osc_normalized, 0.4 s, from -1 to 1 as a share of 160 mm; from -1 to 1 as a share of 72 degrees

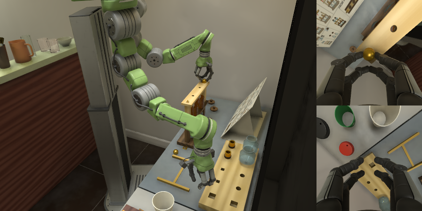R 369 -502 153, 0 0 -100, -48 88 0, 24, tips 19 -20 146, 18 20 147, -18 20 146, -18 -20 147. L 454 185 272, -2 7 -100, -96 -26 0, 21, tips 18 17 146, 18 -20 146, -18 -5 141, -18 5 141. Base. Camera 277 -1140 878, -7 86 -51, 100 5 -6

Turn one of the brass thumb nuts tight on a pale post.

[0.000, 0.000, 0.000, 0.000, 0.000, 0.000, 0.63, 0.000, 0.000, 0.000, 0.000, 0.000, 0.000, 0.000, 0.000, 0.000, 0.000, 0.000, 0.000, 0.063, -0.004, -0.009, -0.003, 0.002, -0.469, 0.90, 0.000, 0.000, 0.000, 0.000, 0.000, 0.000, 0.000, 0.000, 0.000, 0.000, 0.000, 0.000, 0.000, 0.000, 0.000]
